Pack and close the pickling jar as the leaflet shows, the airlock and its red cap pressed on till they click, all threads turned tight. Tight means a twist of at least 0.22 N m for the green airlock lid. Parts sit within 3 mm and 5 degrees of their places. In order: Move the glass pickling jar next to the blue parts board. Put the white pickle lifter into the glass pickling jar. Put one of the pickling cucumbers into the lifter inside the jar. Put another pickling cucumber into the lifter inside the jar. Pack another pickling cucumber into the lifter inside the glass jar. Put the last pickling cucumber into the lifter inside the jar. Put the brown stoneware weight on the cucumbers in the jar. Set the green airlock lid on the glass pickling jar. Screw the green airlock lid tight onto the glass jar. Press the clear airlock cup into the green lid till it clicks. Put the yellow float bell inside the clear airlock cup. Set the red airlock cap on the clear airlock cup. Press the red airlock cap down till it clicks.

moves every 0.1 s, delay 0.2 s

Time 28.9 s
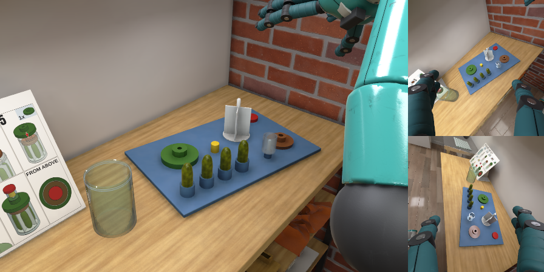C532 R591558466421557476449461577126t500425646i512574647m488574647e626518406 L541541395470564571593536507126t500575645i512426647m488426647e539553301

hold
B500501502
B502505505
B504509511
B505514517
B506519522
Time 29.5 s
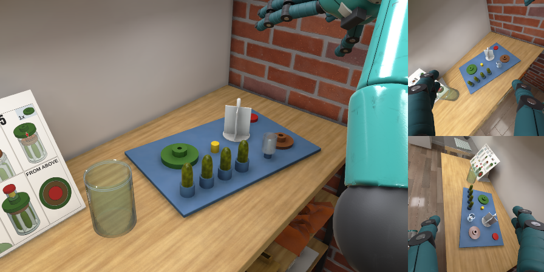C532 R589558465421557475448461576126t500425646i512574647m488574647e623518405 L540541393469564570593536508126t500575645i512426647m488426647e538553299

B508523527
B509526531
B510530535
B511533538
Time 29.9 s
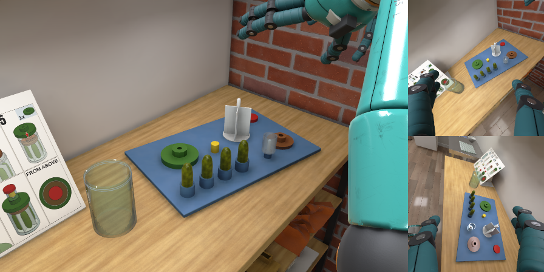C532 R573558455424557469442461571126t500425646i512574647m488574647e612518399 L529541380464564567592536516126t500575645i512426647m488426647e536553286

B512535542
B513536544
B513537545
B513538545
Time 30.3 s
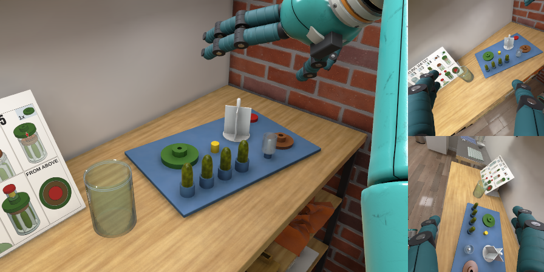C532 R549558439428557460434461564126t500425646i512574647m488574647e596518387 L516541358456564563590536527126t500575645i512426647m488426647e533553266

B512539545
B512538545
B512537544
B512534541
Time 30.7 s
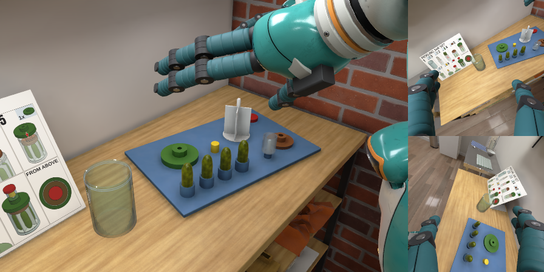C532 R526558416434557450425461554126t500425646i512574647m488574647e579518372 L504541332448564556585536539126t500575645i512426647m488426647e534553243

B511532538
B510530535
B509526531
B508522527
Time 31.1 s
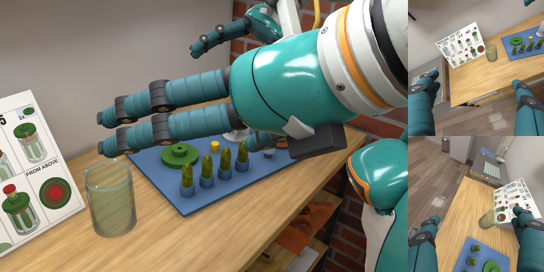C532 R509558395441557443420461545126t500425646i512574647m488574647e567518358 L497541309441564549580536548126t500575645i512426647m488426647e537553224

B507518522
B505514517
B503510512
hold
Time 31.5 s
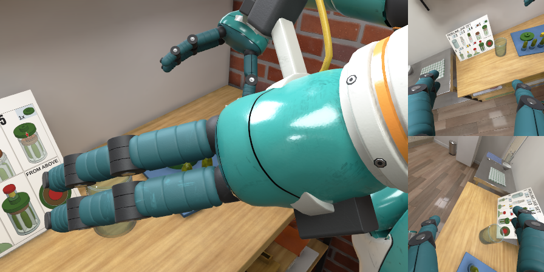C532 R500558382445557439417461539126t500425646i512574647m488574647e560518348 L494541295438564545576535554126t500575645i512426647m488426647e540553213

hold
hold
hold
hold
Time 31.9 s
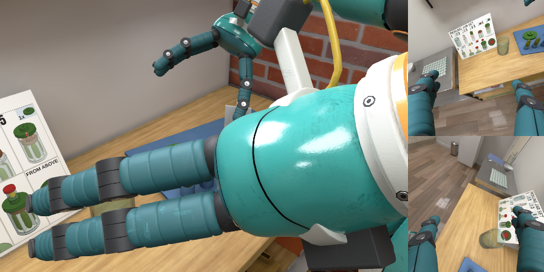C532 R500558380445557439416461539126t500425646i512574647m488574647e560518347 L494541293438564545576536555126t500575645i512426647m488426647e541553212

hold
hold
hold
hold
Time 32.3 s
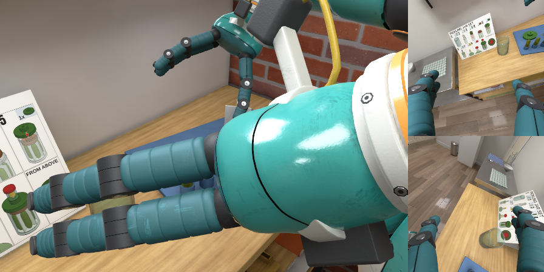C532 R499558380445557439416461539126t500425646i512574647m488574647e560518347 L494541293438564545576536555126t500575645i512426647m488426647e541553212

Le494503503
Le488508505
Le484511507
Le484510508
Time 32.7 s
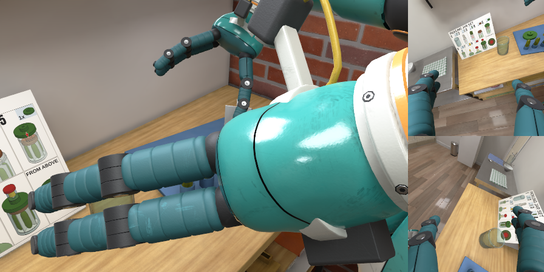C532 R499558380445557439416461539126t500425646i512574647m488574647e560518347 L494542293438564545576536555126t500575645i512426647m488426647e538555213

L500501499e484511508
R501503506502499500500t500508500i500492500m500492500e498495505 L495504502t500497501i500503501m500503501e486509508
R503506516505497500500t500512500i500488500m500488500e496488513 L487509509501499499500t500486504i500511503m500511503e491505505
R506510529509494500500t500511500i500489500m500489500e493481523 L479515517503498499500t500495501i500504501m500504501
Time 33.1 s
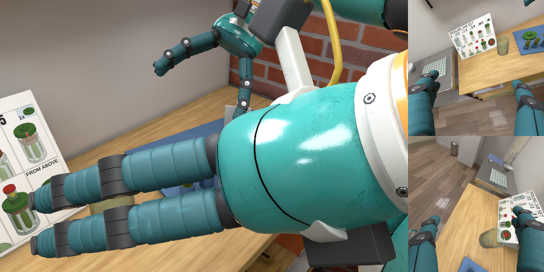C532 R500559381446558439416461538126t500427646i512572647m488572647e560517348 L493542294438564545576535554126t500575646i512426647m488426647e532559217

R508516541513492500500t500508499i500490499m500490499e487484530 L471523523504498499500t500486504i500511503m500511503
R509519549516490500500t500507500i500489500m500489500e481494531 L467529529505498498500t500500499i500501500m500501500
R510521554517489500500t500506500i500489500m500489500e477502532 L464532533505497498500t500507497i500496498m500496498e480511514
R510522556517488500500t500506500i500488500m500488500e477506534 L465534537506497498500i500493497m500493497e471519522
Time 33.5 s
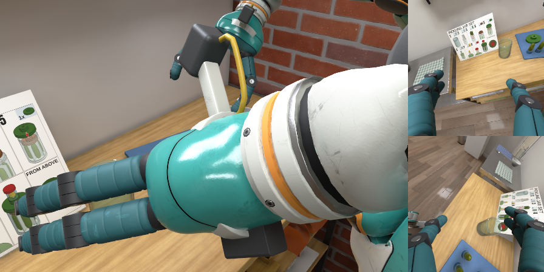C532 R503565397452568445413456521099t500440646i512556647m488556647e554511360 L482552303438564546575531558109t500562649i512436649m488436649e529560219

R510524557518487499500t500507500i500489500m500489500e478508535 L468536541506497498500e469525527
R510523557517487498500t500508500i500489500m500489500 L472536543506497498500e471527531
R511521557517487498500t500508500i500488500m500488500 L476535544506496498500
R511523557516486498500t500509500i500488500m500488500 L479538546506496498500
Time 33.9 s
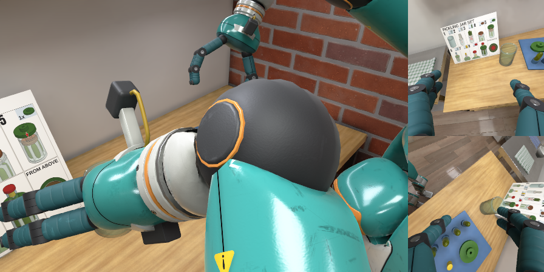C532 R509575422463582456411455493077t500448646i512543647m488543647e545514375 L469567321438562548573523564126t500572645i512429647m488429647e517570230

R511524557516486497500t500509500i500488500m500488500 L481538547506497498500
R510523556516485497500t500509500i500488500m500488500 L485537548506497498500
R510523556515485496500t500511500i500489500m500489500 L489537549506497498500
R511523557514485495500t500512500i500494500m500494500 L493536550506497498500
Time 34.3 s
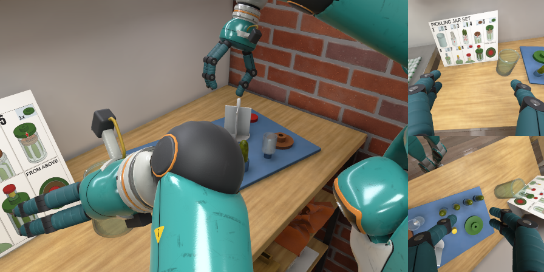C532 R515586447475592470414465464053t500459646i512529647m488529647e539521391 L462583341438561550571515569126t500573645i512429646m488429646e508583247

R511524557514484495500t500512500i500496500m500496500 L496536551506497497500
R510524557514484495500t500509500i500499500m500499500 L501536551506497497500
R510524556514484494500t500509497i500491497m500491497 L506535550506497498500e500526541
R509522552512485494500t500504500i500499500m500499500 L507532546505497498500e502522538
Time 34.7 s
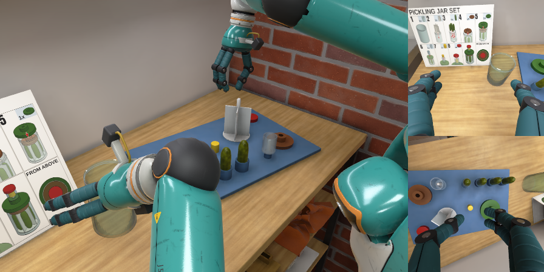C532 R521596472489598485423482439032t500473646i512522647m488522647e535531406 L461599364438559552568507573126t500573645i512429646m488429646e506596266

R509519545510487494500t500508498i500495499m500495499 L506528541504498498500e504518534
R507517533508491496500t500516495i500490497m500490497 L501521532503499499500
R503519518504495498500t500500501i500503501m500503501 L495516520
R501515507502498499500 L494511510
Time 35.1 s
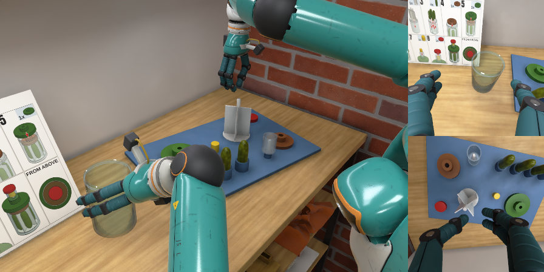C532 R525605492499600498435498424015t500483643i512515645m488515645e535539418 L464610381438557554566501575126t500573645i512429646m488429646e507604280

R500507502 L496505504
Rt500496501
Ri500501500m500501500
hold
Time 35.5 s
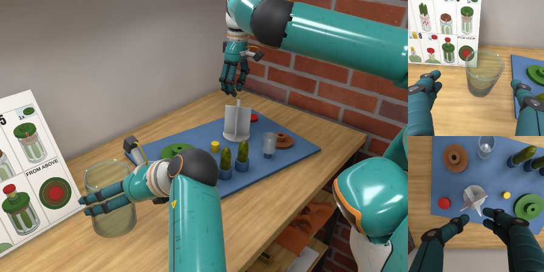C532 R526609494500600500437500423026t500478646i512521647m488521647e535542419 L462613384438557554566500575126t500573645i512429646m488429646e508605283

hold
L497504508t500493500i500505500m500505500
L494509517500500499500
L492512521i500505500m500505500
L490513520t500497501i500503501m500503501
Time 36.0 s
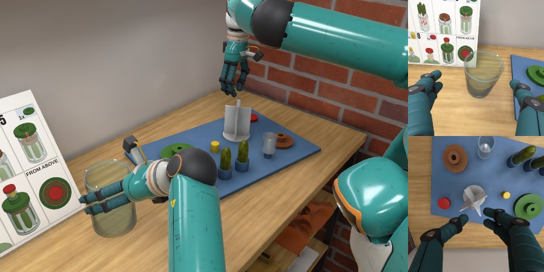C532 R526609493500600500437500423026t500478646i512521647m488521647e535542419 L461615388439558554566500575117t500567645i512433647m488433647e508605286

L487514517t500485503i500512502m500512502
L486513514t500499501i500503501m500503501
L487511512501499500500t500489502i500510501m500510501e499497511
L490510509t500507498i500495499m500495499
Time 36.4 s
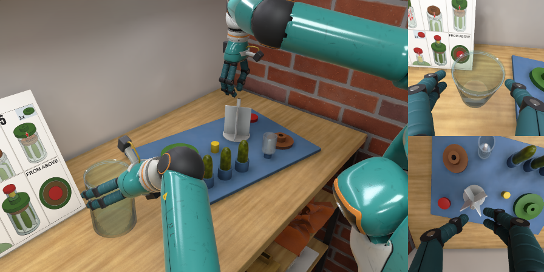C532 R526609493500600500437500423026t500478646i512521647m488521647e535542419 L456621395439558554566500575100t500558648i512441648m488441648e509605293

L494506505500500500500
Lt500508497
Lt500503499i500497499m500497499
hold
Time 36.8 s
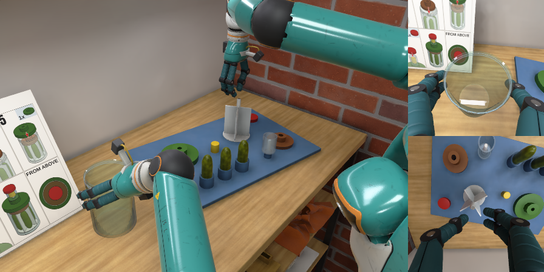C532 R526609493500600500437500423026t500478646i512521647m488521647e535542419 L453624398438558554566500575110t500565646i512437647m488437647e509604296

Lt500492500i500503499m500502499
Li500504500m500504500
Lt500495500i500504500m500505500
Li500505500m500505500
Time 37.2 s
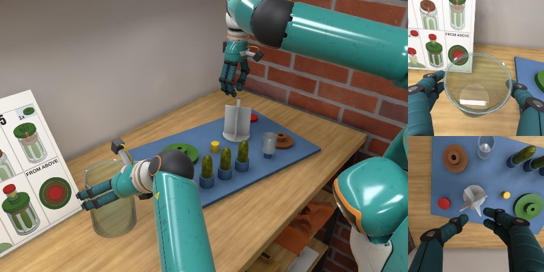C532 R526609493500600500437500423026t500478646i512521647m488521647e535542419 L453624398438558554566500575104t500560645i512439647m488439647e509604295

Lt500504500m500505500
Li500505500m500505500
Li500505500m500505500
Li500505500m500505500
Li500505500m500505500
Li500505500m500501500
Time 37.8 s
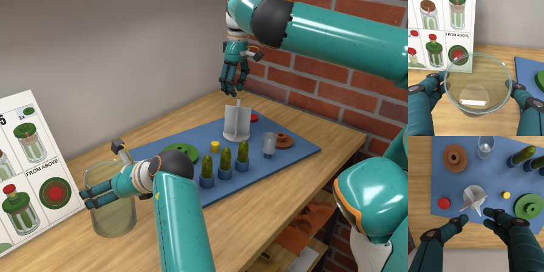C532 R526609493500600500437500423026t500478646i512521647m488521647e535542419 L453624398438558554566500576098t500563645i512448647m488447647e509604295

Lt500496500i500501500m500501500
Lt500488501i500506500m500506500
Lt500479501i500513500m500514500
Lt500470499i500522499m500522499
Lt500470499i500524499m500524499
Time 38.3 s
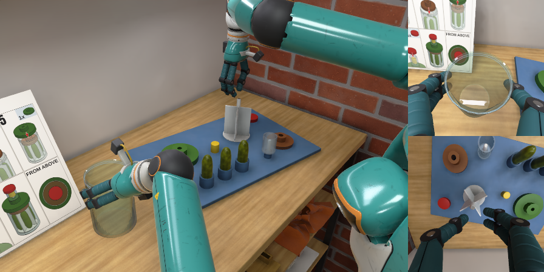C532 R526609493500600500437500423026t500478646i512521647m488521647e535542419 L453624398438558554566500575092t500558646i512449646m488449646e509604295

Lt500468498i500526498m500527498
Li500526498
Lm500526498
hold
L501498500
L502489500500501500500
L506479501500503500500
L517476503499508500500
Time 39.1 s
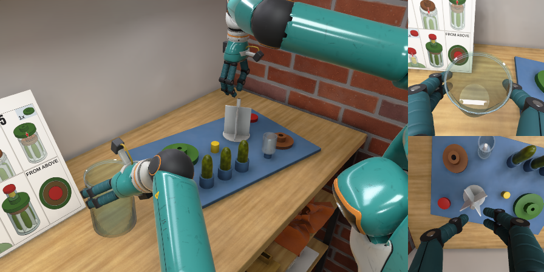C532 R525609493500600500437500423026t500478646i512521647m488521647e535542419 L453623398439558554566500575091t500557645i512450647m488449646e508604296

L531484504498514499500
L538492504497517498500e496495487
L539496505497518498500e496495488
L539498506498518498500e497496489
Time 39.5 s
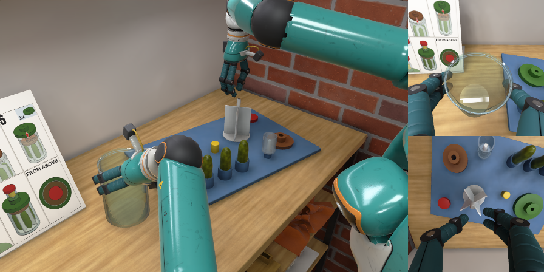C532 R526609493500600500437500423026t500478646i512521647m488521647e535542419 L465616399450561562578501562091t500557645i512450647m488449647e506601292

L539499506499519498500e498497490
L539498506499519499500e498497492
L539498505499519499500e499497493
L539499505500519499500e499498495
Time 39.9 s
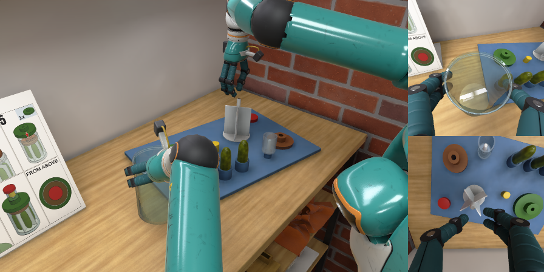C532 R525609493500600500437500423026t500478646i512521647m488521647e535542419 L482616402470564571592500539091t500557645i512450647m488449647e505600288

L539498506501519500500e499498496
L539500506501518500500e499499498
L539498506502518500500e499499499
L539498506502519499500
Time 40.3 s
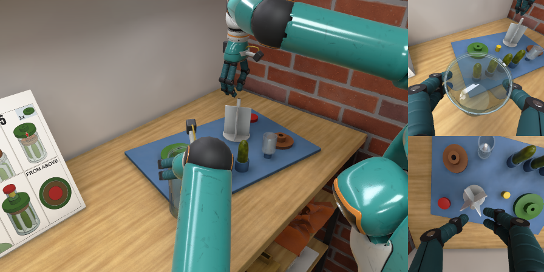C532 R526609493500600500437500423026t500478646i512521647m488521647e535542419 L500616404491563577599500512091t500557645i512450647m488449647e505600286

L539499506502519499500
L538499506503518500500
L535499505504516500500
L529503504504513500500
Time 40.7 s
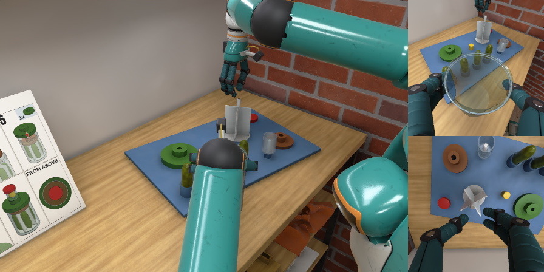C532 R526609493500600500437500423026t500478646i512521647m488521647e535542419 L517616406513561578599499484091t500557645i512450647m488449647e505600288

L521506503503510500500
L512511502501506500500
L504515500
L500514499
